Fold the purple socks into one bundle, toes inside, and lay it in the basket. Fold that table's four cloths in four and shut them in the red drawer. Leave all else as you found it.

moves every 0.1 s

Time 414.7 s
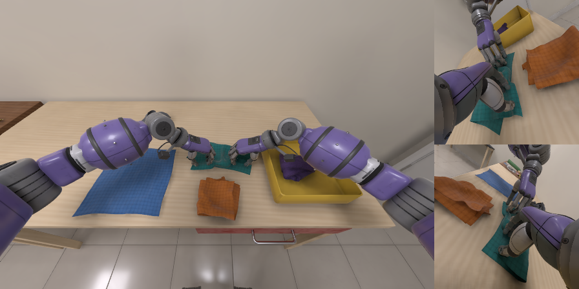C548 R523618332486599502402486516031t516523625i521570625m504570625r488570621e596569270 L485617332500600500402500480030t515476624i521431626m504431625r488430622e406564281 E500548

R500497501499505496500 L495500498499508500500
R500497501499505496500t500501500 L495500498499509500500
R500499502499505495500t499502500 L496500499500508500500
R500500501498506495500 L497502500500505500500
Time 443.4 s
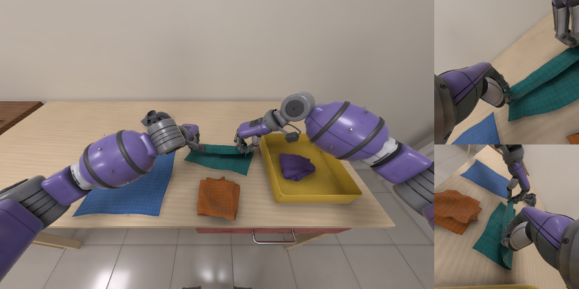C548 R526601335500600500405500532000t516542623i521555625m504556625r488551621e597560275 L478605345502599516484516403000t516458622i521442624m504443624r487446621e407572276 E500548

R502488511 L504490519506507499500e499492505
R502489510 L504493516505505499500r500501500
R502492508 L502495512504504499500
R501497504 L501498506
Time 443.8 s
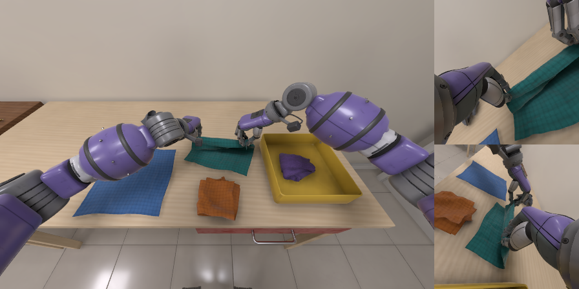C548 R527597339500600500405500532000t516542623i521555625m504556625r488551621e596558278 L480602352505597522476523406000t516458622i521443625m504443624r487446621e408570278 E500548

L500499503
R500500500
hold
hold
R500498504 L500497504501501500500
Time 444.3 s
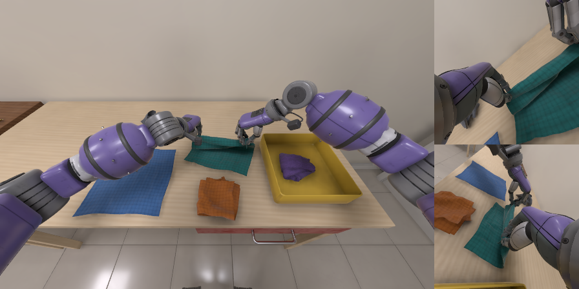C548 R527596340500600500405500532000t516542623i521555625m504556625r488551621e596558278 L480602353506597523475523406000t516458622i521443625m504443624r487447621e408570278 E500548

R501494508 L499494508503501499500
R501491512 L498492514505501499500
R501490515 L497491517506501499500
R501490517 L498491520507502498500
